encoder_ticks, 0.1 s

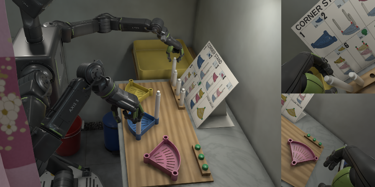R joints 28 84 8 133 85 -93 42, 354 -340 316, 0 0 -100, 100 0 0, 37, tips 15 21 124, 24 72 125, 6 73 125, -10 40 66, -22 39 60. L joints 80 43 -75 67 -116 61 -153, 668 304 172, 1 -1 -100, -100 0 -1, 29, tips 15 -25 124, 24 -69 125, 6 -70 125, -10 -40 66, -21 -39 60. Torso joints 441. Base. Camera 300 -1072 957, 11 80 -59, 99 -12 2
2363,3002,2143,3561,3013,986,2525,37,15,21,124,24,72,125,6,73,125,-10,40,66,-22,39,60,2963,2532,1199,2815,733,2743,305,29,15,-25,124,24,-69,125,6,-70,125,-10,-40,66,-21,-39,60,441,0,0,2048

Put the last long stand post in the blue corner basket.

2362,3001,2144,3561,3013,985,2524,37,15,21,124,24,73,125,7,73,125,-10,41,66,-21,39,59,2951,2533,1196,2816,728,2730,309,31,15,-24,124,24,-70,125,6,-70,126,-10,-40,65,-21,-39,59,441,0,0,2048
